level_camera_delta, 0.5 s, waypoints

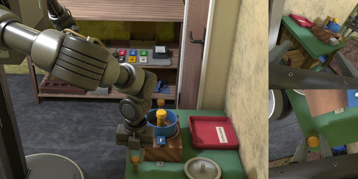R 4 734 770, 0 100 0, 99 0 -11, 27. L -30 732 1224, 63 9 -77, -74 -22 -64, 110. Camera 793, 0 52 85, 100 0 0

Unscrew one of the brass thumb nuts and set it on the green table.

R500508500500500500473 L500501500
